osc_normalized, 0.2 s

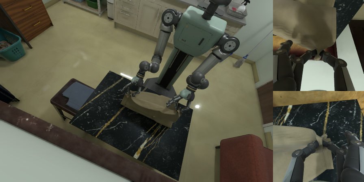R 643 -184 888, 65 6 -76, 10 -100 1, 1, tips 0 -6 143, 23 78 145, 0 13 144, -23 78 145. L 615 152 996, 65 6 -76, -9 100 0, 0, tips 0 10 143, 23 -78 145, 0 -8 146, -23 -77 145. Base. Camera 1077 -34 1709, -50 -14 -85, -50 85 15

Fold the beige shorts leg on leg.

[0.000, 0.000, 0.000, 0.000, 0.000, 0.000, 1.00, 0.000, 0.000, 0.000, 0.000, 0.000, 0.000, 0.000, 0.000, 0.000, 0.000, 0.000, 0.000, 0.000, 0.000, 0.000, 0.000, 0.000, 0.000, 1.00, 0.000, 0.000, 0.000, 0.000, 0.000, 0.000, 0.000, 0.000, 0.000, 0.000, 0.000, 0.000, 0.000, 0.000, 0.000]
